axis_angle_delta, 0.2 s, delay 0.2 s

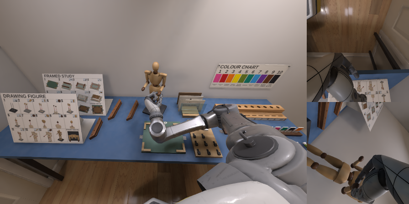R 569 -305 236, 52 -85 8, 83 53 18, 5, tips 16 37 134, 17 68 135, 7 48 68, -11 46 60. L 431 454 137, 99 15 6, -10 26 96, 28, tips 14 -20 135, 16 -82 136, 7 -47 80, -11 -44 71. Base. Head -28 42. Camera 127 -38 646, 66 -34 -67, -46 -89 0

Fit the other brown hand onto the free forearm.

right position: 0.4 -0.4 0.0; rotation: -0.46 -0.30 0.84 0.1; gripper: 0.0; thumb: 0.1 1.1 -0.3; index: 0.2 -1.1 -0.3; middle: 0.0 0.0 0.0; ring: 0.0 0.0 0.0
left position: 0.0 0.0 0.0; gripper: 2.8; thumb: 0.0 0.0 0.0; index: 0.0 0.0 0.0; middle: 0.0 0.0 0.0; ring: 0.0 0.0 0.0
base: 0.0 0.0 0.0
head: 0.1 0.0
